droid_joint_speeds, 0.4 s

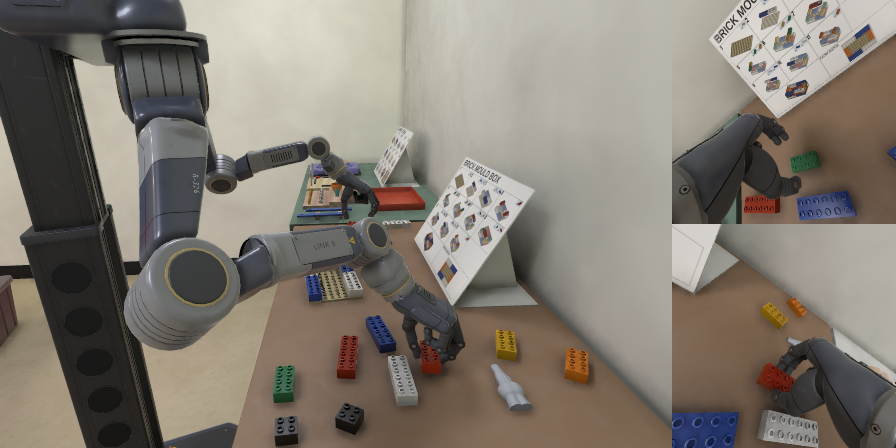R joints 88 46 -113 99 8 -61 68, 444 -341 30, 0 0 -100, 86 -51 1, 25, tips 15 26 124, 24 66 125, 7 67 125, -10 40 60, -21 40 54. L joints 52 41 -68 85 38 -63 -1, 563 220 107, 0 0 -100, -95 32 0, 58, tips 15 -10 124, 23 -83 125, 6 -83 125, -10 -40 66, -21 -39 59. Torso joints 637. Base. Camera 97 -820 465, 33 89 -32, 93 -36 -3

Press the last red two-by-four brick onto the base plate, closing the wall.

[-0.04, 0.28, -0.07, 0.34, 0.33, 0.07, -0.33, 0.89, 0.000, 0.000, 0.000, 0.000, 0.000, 0.000, 0.000, 0.000, 0.000, 0.002, 0.002, -0.007, -0.002, 0.004, -0.007, 0.00, 0.00, 0.00, 0.00, 0.00, 0.00, 0.00, 0.40, 0.000, 0.000, 0.000, 0.000, 0.000, 0.000, 0.000, 0.000, 0.000, 0.000, 0.000, 0.000, 0.000, 0.000, 0.000, 0.001, 0.000, 0.000, 0.000]
